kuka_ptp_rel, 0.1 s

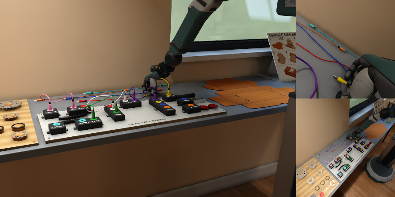R joints 72 100 49 -8 22, 292 -630 1, 24 0 -97, 1 -100 0, 7, tips 18 31 107, 18 62 108, 6 44 74. Torso joints 897. Base. Camera 931 570 426, -45 -84 -31, -88 47 2

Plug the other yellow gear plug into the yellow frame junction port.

PTP_REL {A1 0.01, A2 0.31, A3 -0.51, A4 0.21, A5 -0.01}
GRIP(0.0)
